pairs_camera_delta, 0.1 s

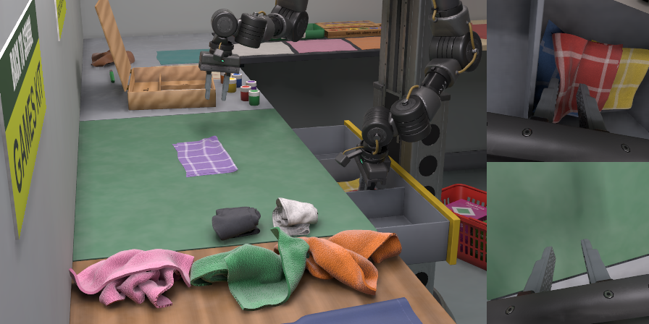R -79 -191 2149, -12 94 31, -98 -6 -21, 36. L 304 80 1873, -4 78 63, -17 -62 76, 25. Base. Camera 1437, -1 -94 -34

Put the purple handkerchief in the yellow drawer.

R: position x=+0 y=+0 z=+0 | L: position x=+0 y=-2 z=+0 | base forward=+0 left=+0 turn_left=+0.0
